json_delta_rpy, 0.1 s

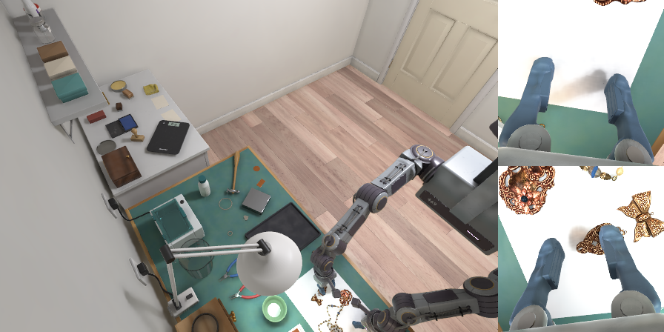R 539 -100 30, -6 37 -93, 100 -1 -6, 32. L 510 51 26, -1 -24 -97, -100 1 0, 46. Base. Camera 935 -36 1182, -33 -49 -81, -82 57 -1

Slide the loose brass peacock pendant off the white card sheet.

{}
